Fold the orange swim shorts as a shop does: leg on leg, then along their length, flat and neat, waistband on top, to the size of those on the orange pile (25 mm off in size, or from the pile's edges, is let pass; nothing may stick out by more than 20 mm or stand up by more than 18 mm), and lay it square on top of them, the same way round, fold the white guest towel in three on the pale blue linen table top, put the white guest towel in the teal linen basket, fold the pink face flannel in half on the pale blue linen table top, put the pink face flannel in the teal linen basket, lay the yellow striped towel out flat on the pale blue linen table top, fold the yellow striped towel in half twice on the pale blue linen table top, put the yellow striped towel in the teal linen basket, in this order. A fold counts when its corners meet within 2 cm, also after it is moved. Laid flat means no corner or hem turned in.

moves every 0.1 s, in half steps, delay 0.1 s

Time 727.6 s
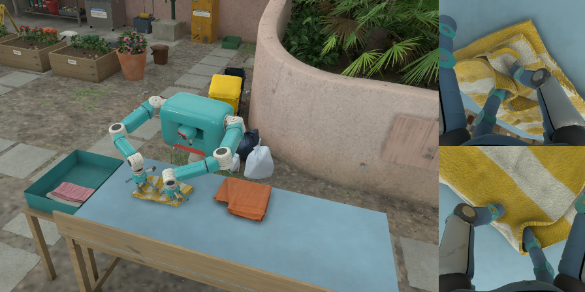C533 R407818621504599515472515405027t500480623i595500610m500520623r404500608e368760680 L458818602507593537483537409004t500506624i575500622m500488625r422500621e522747609

hold
hold
hold
R500500502t500505500i501500499m500495500
R498500500502498500500
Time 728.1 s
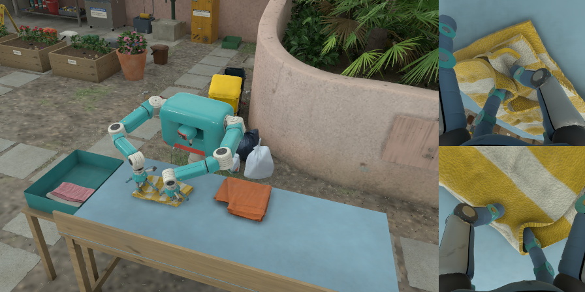C533 R407818621504599512471512405027t500480623i595500610m500520623r404500608e367760681 L458818602507593537483537409004t500506624i575500622m500488625r422500621e522747609

R498500500t500505500m500495500
R498500500502500498500t500505500i502500498m500495500
R498500500t500505500m500495500
R498502500502500498500t500505500m500494500
R500502500504500500500t500505500m500494500
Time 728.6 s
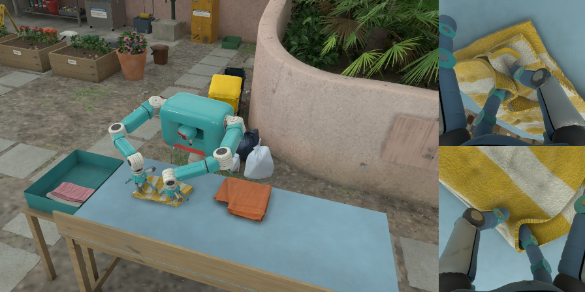C533 R406818619504599514472514405013t500488623i594500611m500514624r404500608e368760680 L458818602507593537483537409004t500506624i575500622m500488625r422500621e522747609

R500500500t500505500m500494500
R500500500502500498500t500505500m500494500
R498502502502500498500t500506500m500493500
Rt500506499m500491501
R500500504t500508498m500490499
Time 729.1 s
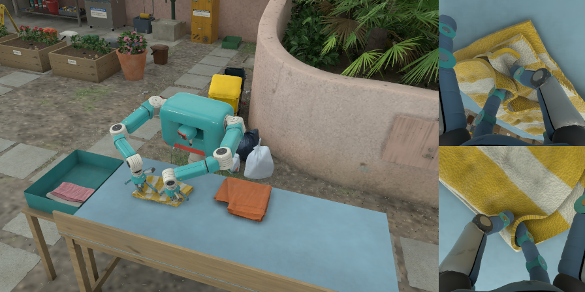C533 R406818618505598516472517406001t500493625i594500611m500508625r404500608e370760678 L458818602507593537483537409004t500506624i575500622m500488625r422500621e522747609

Rt500512493i501500499m500480490r502500502
Rt500521486i499500501m500465478r505500504
Rt500528479i496500503m500456466
Ri495500504r505500504
Ri494500504r505500504
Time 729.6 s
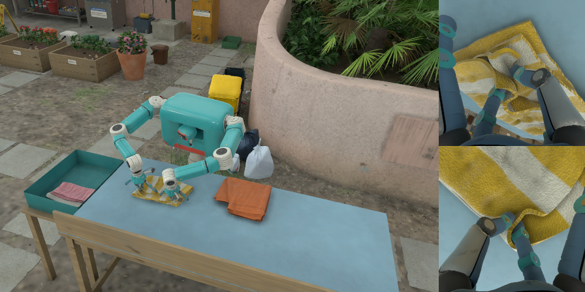C533 R406818618505598517472517406000t500496624i592500612m500504627r407500611e371760678 L458818602507593537483537409004t500506624i575500622m500488625r422500621e522747609

Ri494500504m500459467r505500504
Ri495500503r506500504
Ri494500503r506500504
Ri494500503r506500504
R498496504i494500503r506500503 L500498506498502500500
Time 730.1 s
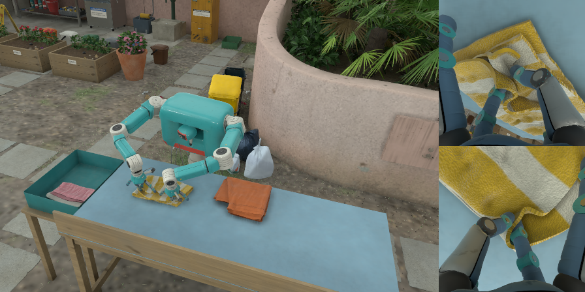C533 R406818618505598517472517406000t500496624i584500618m500504627r415500617e371760678 L458818602507593537483537409004t500506624i575500622m500488625r422500621e522747609

R498492504502500500500i494500503 L500494506496502500500
R500488504r503500502 L502490506494502500500
R502484502502500498500r504500502 L502488506492504500500
R500482502 L502486506492504502500
R500482506502500498500r501500500 L502486506492504502500
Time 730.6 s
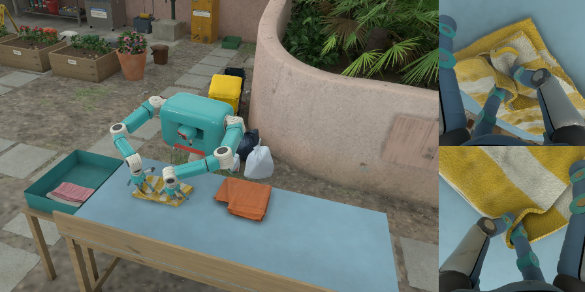C533 R406816617505598518472519406000t500496624i576500622m500504627r421500621e371759677 L458816602507594533481534408004t500506624i575500622m500489625r422500621e522745609

R502482508r501500500 L504484506492502502500
R502482506502498500500r501500500 L504484506494502500500
R502482506504498500500 L504482508496504500500
R502482508504498498500 L506480510496504500500
R502482508 L510480510494502502500
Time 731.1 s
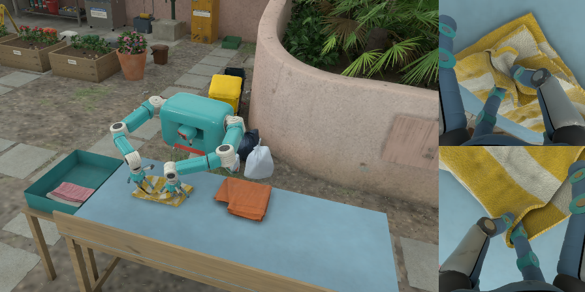C533 R406811617506598521472522407000t500496624i576500622m500504627r425500622e372756676 L459812603507596527477528407004t500506624i575500622m500489625r422500621e525741608

R502482508502500498500 L510480512494502502500
R502486510 L508482510
R502490510502498500500 L506486510498502500500
hold
R504498508
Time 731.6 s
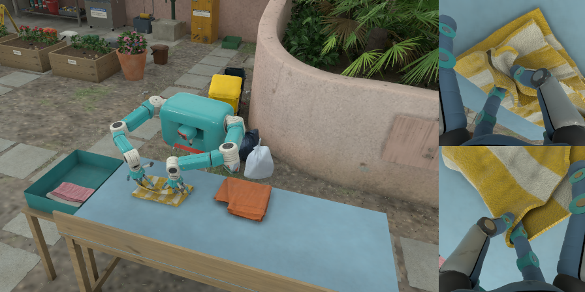C533 R405806617507597523472524407000t500496624i576500622m500504627r425500622e372754676 L461807604506597524476524406004t500506624i575500622m500489625r422500621e529738608

L500500504
hold
hold
R502494508 L502494506498502500500
R500488510496500500500 L504488508496502500500
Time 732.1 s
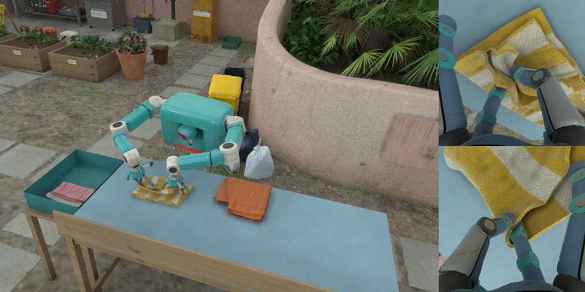C533 R406806617507597523472524407000t500496624i576500622m500504627r425500622e372754676 L462806604506597523475524406004t500506624i575500622m500489625r422500621e529737608

R500480512494500500500 L504482510494502502500
R501476516494500500500 L506480514494502502500
R501474518494500502500 L509480516494502502500
R501474518492500502500 L509480516494504500500
R501474516492500502500 L507480516492504500500
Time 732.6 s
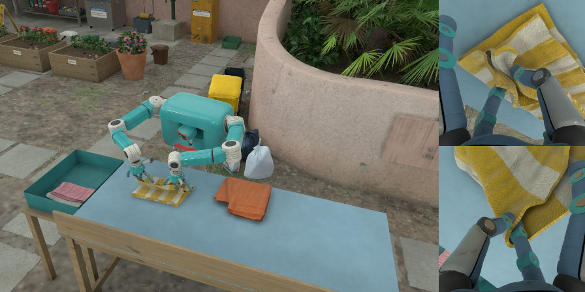C533 R405801619506598519472520406000t500496624i576500622m500504627r425500622e369752678 L463802606505598519473520406004t500506624i575500622m500489625r422500621e532734608

R501478518494500502500 L507480516492502502500
R501480520494500502500 L507482518494500502500
R503480522492500500500 L507482520494500502500
R501480524492500500500 L507482520492500502500
R503482524494500502500 L509484522492502502500
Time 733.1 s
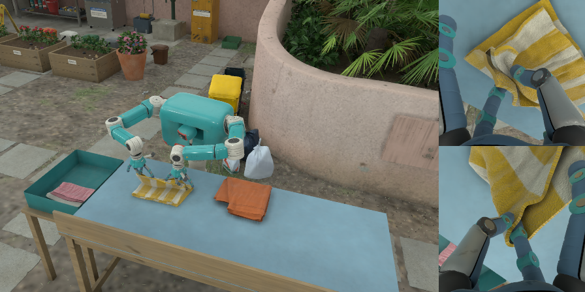C533 R406794623504599512471513405000t500496624i576500622m500504627r425500622e364749681 L465797609503599512472513405004t500507624i575500622m500489625r422500621e535730608

R503482526494500502500 L509486524494502502500
R505482528492500502500 L509486524494500502500
R503488524 L505488522494500500500
R503492518496500500500e510494488 L503492516496500500500
R500496512e512492486 L502498510498500500500e498512498
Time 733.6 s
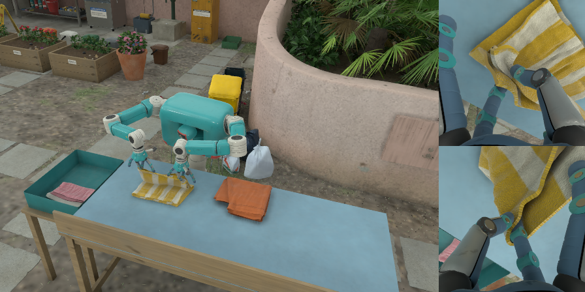C533 R407790628502600506471506404000t500496624i576500622m500504627r425500622e360748684 L467793613501600506471506404004t500507624i575500622m500489625r422500621e538726609

hold
hold
hold
hold
B498500500
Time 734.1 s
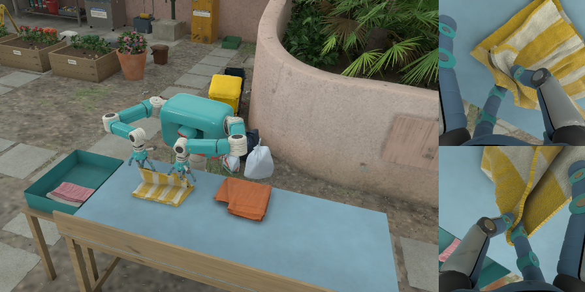C533 R407789629502600505471506404000t500496624i576500622m500504627r425500622e359746685 L468792614501600505471505404004t500507624i575500622m500489625r422500621e538725609

B490500500
B475500500
B461500500
B453500500
B449500500
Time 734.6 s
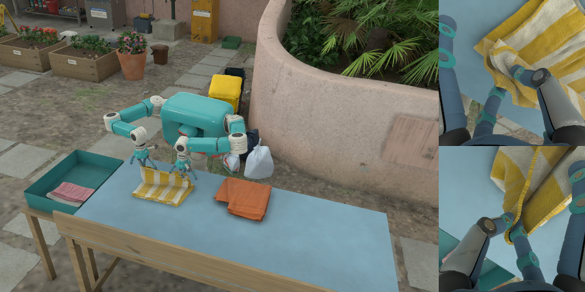C533 R408791637503600506471507405000t500496624i576500622m500504627r425500622e363746695 L469793622502600506471506404004t500507624i575500622m500489625r422500621e543725619

B452500501
B461500501
B474500501
hold
L482502511
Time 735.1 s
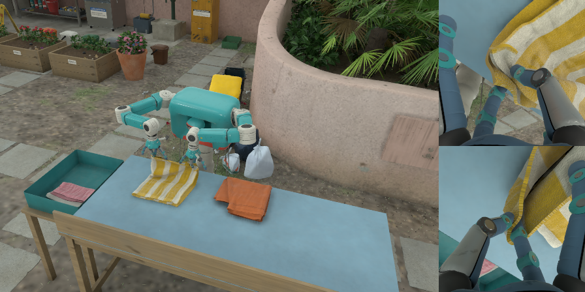C533 R422788658501600505471505404000t500496624i576500622m500504627r425500622e372745715 L483792643500600505471505404004t500507624i575500622m500489625r422500621e553725639

R484508514
R509500516498496500500
R516496515498494502500
R507500516
R504502514500494498500
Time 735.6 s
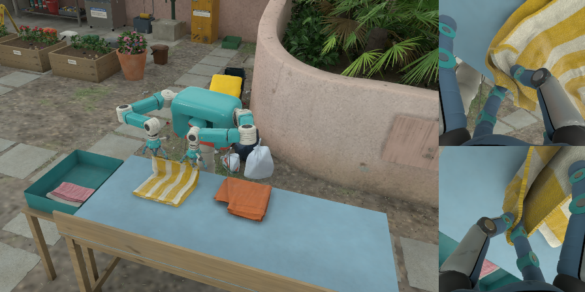C533 R421789659501600505470505405000t500496624i576500622m500504627r425500622e371746717 L482792644501600505471505404004t500507624i575500622m500489625r422500621e551724640

R510500514
R510500514498494500500
hold
R506500512500496498500 L500502506
hold
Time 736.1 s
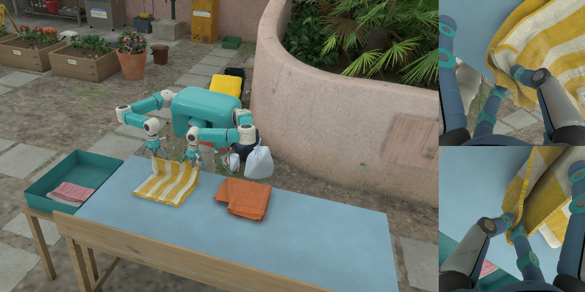C533 R420789659502600505471505404000t500496624i576500622m500504627r425500622e371746717 L481792644501600505471505404004t500507624i575500622m500489625r422500621e551724639

hold
L498500506
hold
hold
hold
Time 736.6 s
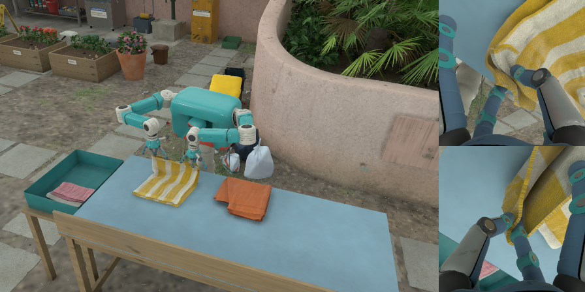C533 R420789659503600506471506404000t500496624i576500622m500504627r425500622e371746717 L482792644501600505471505404004t500507624i575500622m500489625r422500621e552725639

hold
R506500514
R509504518498496502500 L500504510498500500500
R511506524496498502500 L500508514496502500500
R513510530494500502500 L503512520496502500500
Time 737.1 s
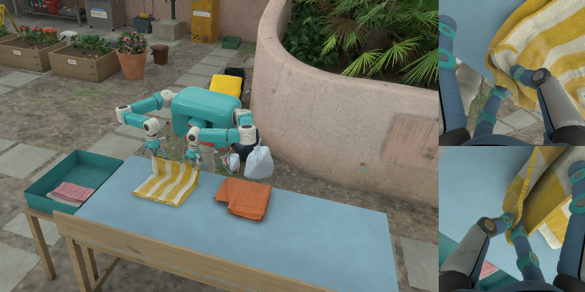C533 R420789660502600506471506404000t500496624i576500622m500504627r425500622e371746717 L482793644501600505471505404004t500507624i575500622m500489625r422500621e552725639

R513514534494500500500 L505514524496504500500
R513518540494500500500 L507518526494504500500
R513520540492502502500 L507522528492504500500
R513524540492504502500 L507524530492504500500
R511524538494504502500 L507526528492504502500
